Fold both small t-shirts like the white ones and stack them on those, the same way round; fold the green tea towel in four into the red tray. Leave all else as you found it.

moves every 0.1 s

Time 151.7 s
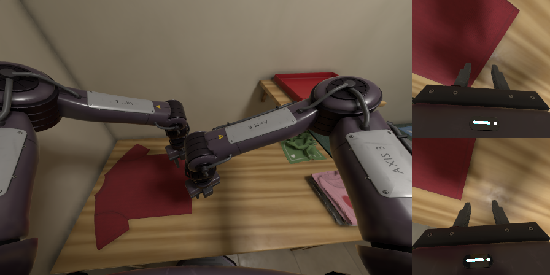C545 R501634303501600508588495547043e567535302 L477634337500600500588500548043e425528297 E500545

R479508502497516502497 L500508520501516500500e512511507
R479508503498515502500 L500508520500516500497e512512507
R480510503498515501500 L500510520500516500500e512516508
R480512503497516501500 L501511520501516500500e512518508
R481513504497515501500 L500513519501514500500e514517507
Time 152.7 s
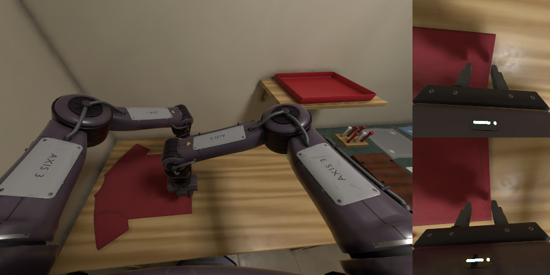C545 R481651308500600500600500507040e548550303 L477651358500600499600500507040e437545303 E500545

R498507501 L501507502
hold
hold
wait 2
L501499498
R502499499
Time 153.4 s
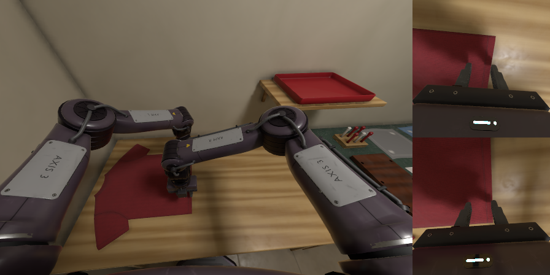C545 R481653308500600500600500507040e547551303 L477653358500600500600500508040e438547304 E500545

L501498499
L501498499
hold
hold
R499505498 L499505497
R497510496 L497511495
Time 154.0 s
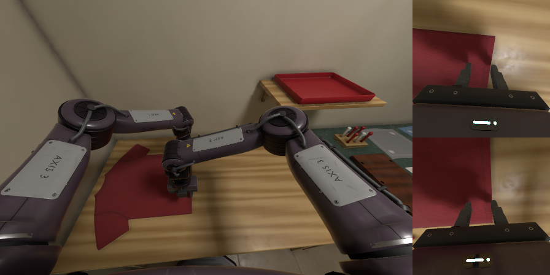C545 R481654308500600500600500507040e547552303 L477653358500600500600500508040e438548304 E500545

R498511497 L497512496
R499509498 L499509498
R501507498 L501506499
R502504499 L502504499
R501503500 L501502499
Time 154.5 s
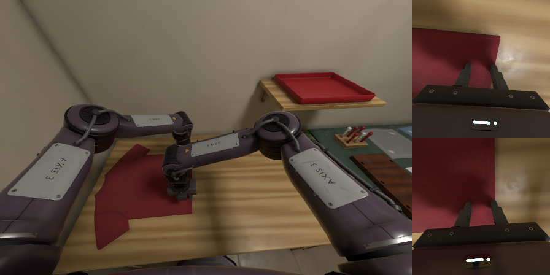C545 R480658307500600500600500507040e545555303 L476658357500600500600500508040e438551304 E500545

R501503499 L501503499
hold
hold
R501502500500500500490 L501503498500500500492
R501502500500500500490
R501502499500500500490
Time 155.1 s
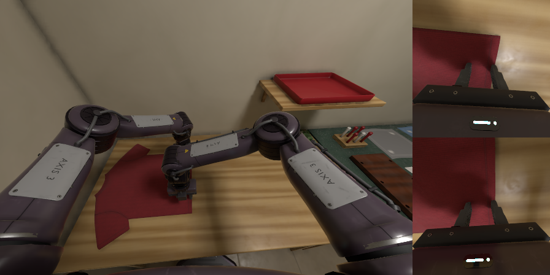C545 R480659308500600500600500507040e545555303 L476658358500600500600500508040e438551305 E500545

hold
hold
hold
R501502499500500500494 L500503498500500500493
hold
